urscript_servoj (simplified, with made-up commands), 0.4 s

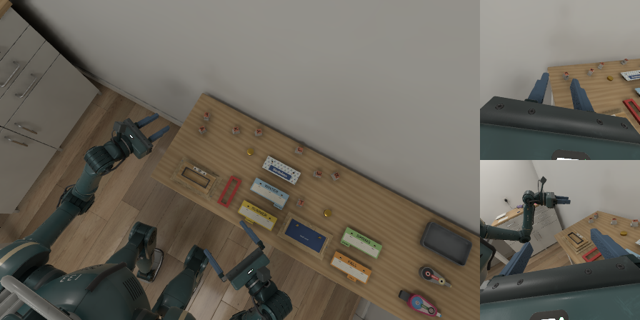R joints 5 31 39 136 -72 88 -19, 337 -239 207, 47 86 -19, 87 -49 -9, 110. L joints 37 12 -21 116 -161 78 5, 577 88 159, 85 -36 -40, -43 -90 -11, 42. Torso joints 291. Base. Camera 393 -254 1014, 20 8 -98, 38 -92 0
right: servoj([0.0903, 0.5337, 0.6877, 2.3658, -1.2569, 1.5384, -0.3332])
right: rq_move(0)
left: servoj([0.6465, 0.2079, -0.3733, 2.0246, -2.8029, 1.3545, 0.0943])
left: rq_move(158)
set_torso([0.291])
set_base([0.000, 0.000, 0.0000])

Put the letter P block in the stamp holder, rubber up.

right: servoj([0.0874, 0.5307, 0.6888, 2.3653, -1.2566, 1.5395, -0.3371])
left: servoj([1.0640, 0.2284, -0.9283, 1.6679, -2.8639, 1.4789, 0.8047])
set_torso([0.292])
